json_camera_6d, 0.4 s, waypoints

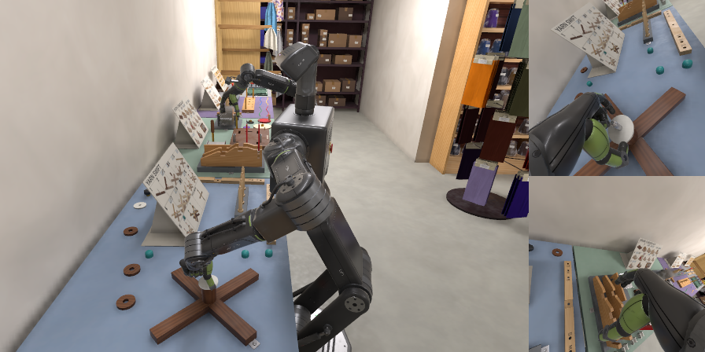R -166 -308 1639, -2 91 42, -74 -29 60, 91, tips 15 -7 124, 24 97 126, 6 101 125, -10 40 67, -21 39 60. L -162 295 969, 15 87 48, 50 35 -79, 37, tips 15 -11 114, 15 -83 115, 6 -43 74, -10 -40 66, -21 -39 59. Base. Camera 772, 1 -91 -42
{"right": {"position": [-0.166, -0.308, 1.639], "rotation": [-0.671, 0.294, -0.681, -0.741, -0.294, 0.603], "gripper": 0.091, "thumb": [0.015, -0.007, 0.124], "index": [0.024, 0.097, 0.126], "middle": [0.006, 0.101, 0.125], "ring": [-0.010, 0.040, 0.067], "little": [-0.021, 0.039, 0.060]}, "left": {"position": [-0.162, 0.295, 0.969], "rotation": [0.854, -0.357, 0.380, 0.499, 0.351, -0.792], "gripper": 0.037, "thumb": [0.015, -0.011, 0.114], "index": [0.015, -0.083, 0.115], "middle": [0.006, -0.043, 0.074], "ring": [-0.010, -0.040, 0.066], "little": [-0.021, -0.039, 0.059]}, "base": [0.000, 0.000, 0.000]}

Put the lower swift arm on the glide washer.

{"right": {"position": [-0.177, -0.231, 1.663], "rotation": [-0.834, 0.214, -0.509, -0.552, -0.359, 0.753], "gripper": 0.055, "thumb": [0.015, 0.013, 0.124], "index": [0.024, 0.081, 0.126], "middle": [0.006, 0.081, 0.125], "ring": [-0.010, 0.040, 0.066], "little": [-0.021, 0.039, 0.060]}, "left": {"position": [-0.191, 0.223, 0.958], "rotation": [0.800, -0.372, 0.471, 0.587, 0.323, -0.742], "gripper": 0.037, "thumb": [0.015, -0.011, 0.114], "index": [0.015, -0.083, 0.115], "middle": [0.006, -0.043, 0.073], "ring": [-0.010, -0.040, 0.066], "little": [-0.020, -0.038, 0.059]}, "base": [0.000, 0.000, 0.000]}
